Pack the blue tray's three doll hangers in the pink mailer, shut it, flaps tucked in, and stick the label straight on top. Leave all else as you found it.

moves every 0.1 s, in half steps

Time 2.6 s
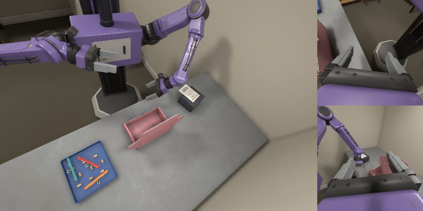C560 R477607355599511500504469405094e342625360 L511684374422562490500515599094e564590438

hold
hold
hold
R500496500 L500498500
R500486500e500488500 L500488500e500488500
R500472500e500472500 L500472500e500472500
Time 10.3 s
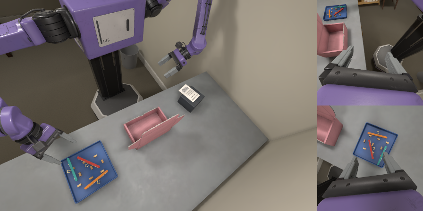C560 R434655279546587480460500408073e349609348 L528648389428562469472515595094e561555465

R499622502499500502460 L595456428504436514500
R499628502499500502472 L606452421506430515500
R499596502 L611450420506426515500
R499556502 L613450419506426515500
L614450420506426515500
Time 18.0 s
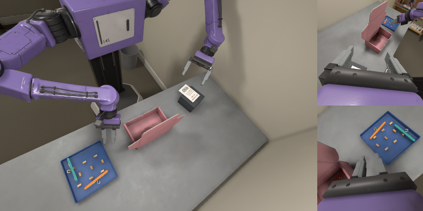C560 R467670292504577436400501495026e388596320 L563633364461556427412500547094e559553468

R371524415486448499500
R371524415485448496500
R369524414485448496500
R369526414485448496500
R375524419485450496500
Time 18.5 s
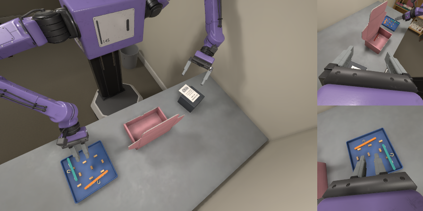C560 R442675275529571436409501459026e354608342 L563633364461556427412500547094e559553468

R407516440487464497500
R444506464
hold
L502500501
hold
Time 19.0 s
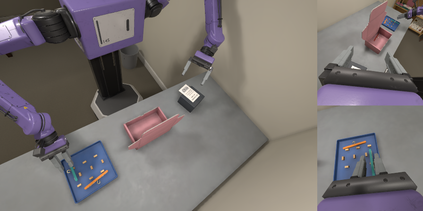C560 R430677267540567438416499445026e347612352 L563633364461556427412500547094e559553468

hold
R508522484
R517546470
R522558464
R519558467
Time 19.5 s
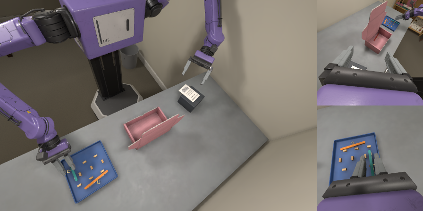C560 R432681264540567437416499445026e351610346 L563633365461556427412500547094e559553468

R515548476
R509538486500498500500
R505526494
R503514497500500500474
hold
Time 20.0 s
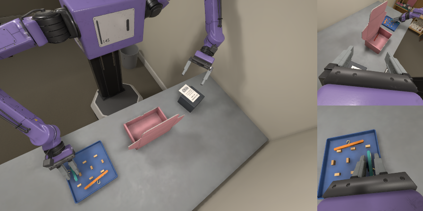C560 R434690260541567438417499445024e357607338 L563633365461556427412500547094e559553468

hold
hold
R498496499
R498476499
R502456501502502501500
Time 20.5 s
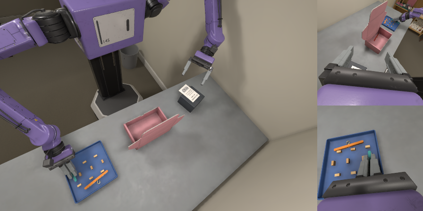C560 R434688260540567437416499445009e356607339 L563633364461556427412500547094e559553468

R516454508510518500500
R538464520516536503500
R566470539516554505500
R591468556508564509500e598454415
R608462570503570513500e641446400
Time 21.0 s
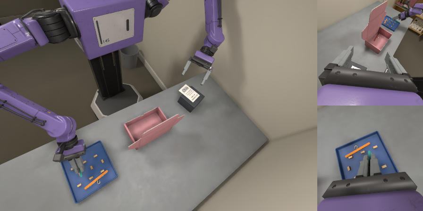C560 R444681266520573435404500471009e362604333 L563633364461556427412500547094e559553468

R616458579499572514500e677444400
R619458585496572515500
R618460589496572515500
R620464590496570512500
R620468593497570510500
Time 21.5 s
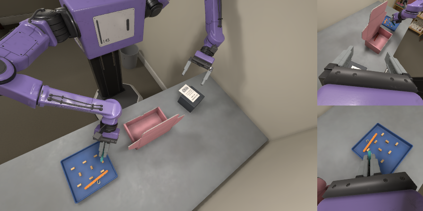C560 R467673282481572433402491519009e400594317 L563633364461556427412500547094e559553468

R623476595495570509500
R625482600495570506500
R627492601492568504500
R627498601492566501500
R626506602490564500500
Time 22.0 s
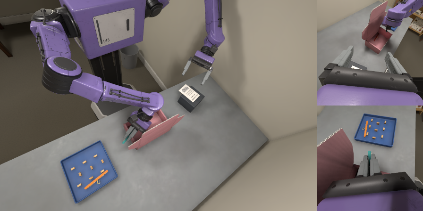C560 R491671300449567447422489562009e441595324 L563633365461556427412500547094e559553468

R619508597491560498500
R587508574493544496500
R551504542
hold
hold
